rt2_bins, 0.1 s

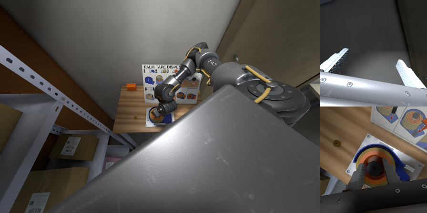R 395 -218 95, 45 6 -89, 13 -99 1, 41. L 426 -266 1018, 45 -89 -2, -72 -35 -60, 110. Base. Head -36 60. Camera 105 -39 749, 41 -29 -87, -59 -81 0

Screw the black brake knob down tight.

0 128 127 128 125 150 128 161 128 128 128 128 128 128 0 128 128 128 128 128
